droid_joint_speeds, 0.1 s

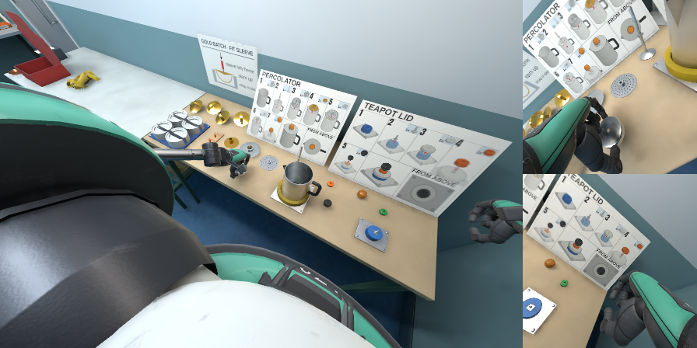R joints 0 56 -4 118 42 -67 27, 452 -332 998, 1 1 -100, 100 0 1, 6, tips 17 31 106, 18 63 108, 7 43 74, -10 40 66, -21 39 59. L joints 5 70 -42 105 22 -34 55, 403 342 829, 1 0 -100, -100 2 -1, 33, tips 15 -14 111, 15 -79 111, 6 -44 66, -10 -40 58, -21 -40 53. Torso joints 385. Base. Head 31 54. Camera 70 38 1432, 49 30 -82, 51 -86 -1

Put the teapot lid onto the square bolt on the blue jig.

[0.00, 0.00, 0.00, 0.00, 0.00, 0.00, 0.00, 0.93, 0.000, 0.000, 0.000, 0.000, 0.000, 0.000, 0.000, 0.000, 0.000, 0.000, 0.000, 0.000, 0.000, 0.000, 0.000, 0.10, 0.43, 0.14, 0.65, 0.35, -0.32, -0.03, 0.81, 0.000, 0.000, 0.000, 0.000, 0.000, 0.000, 0.000, 0.000, 0.000, 0.000, 0.000, 0.000, 0.000, 0.000, 0.000, 0.000, 0.000, 0.000, 0.00, 0.00, 0.00]
